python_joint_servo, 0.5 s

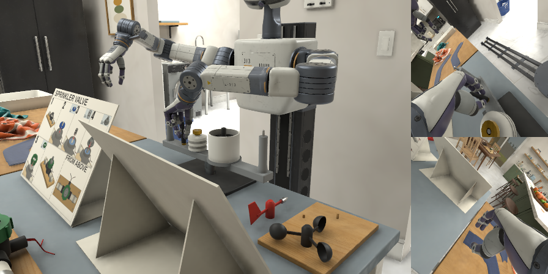R joints 123 78 -102 108 -91 72 -158, 520 -375 254, 0 0 -100, 98 18 0, 37, tips 15 21 124, 24 73 125, 7 73 125, -10 40 66, -22 39 59. L joints 88 31 -88 99 108 -59 -34, 483 -11 111, 0 0 -100, 12 99 0, 8, tips 15 -35 124, 24 -59 125, 6 -58 125, -10 -42 56, -22 -42 51. Torso joints 606. Camera 1124 820 417, -63 -72 -29, -74 67 -3
right.servo_j([2.139, 1.354, -1.777, 1.890, -1.583, 1.261, -2.760])
right.gripper.move(0.037)
right.move_thumb(0.015, 0.021, 0.124)
right.move_index(0.024, 0.073, 0.125)
right.move_middle(0.007, 0.073, 0.125)
right.move_ring(-0.010, 0.040, 0.066)
right.move_little(-0.022, 0.039, 0.059)
left.servo_j([1.541, 0.535, -1.532, 1.727, 1.891, -1.037, -0.589])
left.gripper.move(0.008)
left.move_thumb(0.015, -0.035, 0.124)
left.move_index(0.024, -0.059, 0.125)
left.move_middle(0.006, -0.058, 0.125)
left.move_ring(-0.010, -0.042, 0.056)
left.move_little(-0.022, -0.042, 0.051)
torso.move(0.606)

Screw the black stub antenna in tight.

right.servo_j([2.136, 1.357, -1.779, 1.895, -1.587, 1.257, -2.757])
right.gripper.move(0.038)
right.move_thumb(0.014, 0.020, 0.124)
right.move_ring(-0.010, 0.041, 0.066)
right.move_little(-0.021, 0.039, 0.059)
left.servo_j([1.509, 0.527, -1.495, 1.719, 1.878, -1.070, -0.610])
left.gripper.move(0.017)
left.move_thumb(0.015, -0.030, 0.124)
left.move_index(0.023, -0.063, 0.124)
left.move_middle(0.006, -0.062, 0.124)
left.move_ring(-0.010, -0.041, 0.056)
left.move_little(-0.021, -0.041, 0.051)
torso.move(0.608)
